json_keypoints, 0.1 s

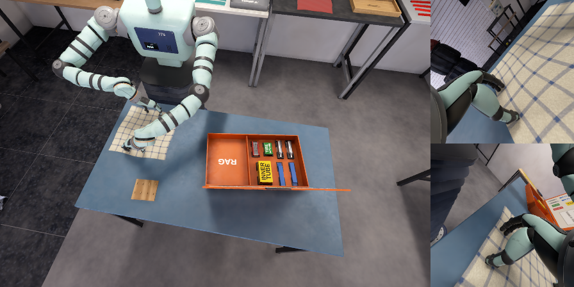R 351 -6 13, 0 3 -100, 4 100 3, 58, tips 12 4 104, 18 75 105, 3 74 105. L 583 -20 13, 0 -3 -100, 4 100 -3, 58, tips 13 -4 104, 17 -75 105, 4 -75 105. Base. Camera 967 409 879, -49 -6 -87, -16 99 2
{"right": {"points": [351.0, -8.8, 133.0, 349.2, -44.5, 12.1, 352.6, 33.2, 14.1], "thumb": [12.3, 3.9, 104.3], "index": [18.1, 74.6, 105.0], "middle": [2.9, 73.9, 105.1]}, "left": {"points": [582.1, -16.6, 133.0, 584.3, 19.2, 12.1, 581.0, -58.6, 14.1], "thumb": [12.7, -4.4, 104.5], "index": [17.4, -74.8, 105.5], "middle": [3.7, -74.8, 105.0]}, "base": [0.0, 0.0, 0.000]}

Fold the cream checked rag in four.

{"right": {"points": [351.1, -8.8, 132.5, 349.4, -38.6, 11.6, 352.3, 27.4, 13.4], "thumb": [12.5, 10.1, 104.3], "index": [18.1, 68.7, 105.0], "middle": [3.9, 69.0, 105.1]}, "left": {"points": [582.2, -16.4, 132.0, 584.2, 14.6, 11.1, 581.3, -53.5, 12.9], "thumb": [12.7, -9.6, 104.5], "index": [17.4, -70.9, 105.5], "middle": [3.7, -69.9, 105.0]}, "base": [0.1, -0.2, 0.000]}
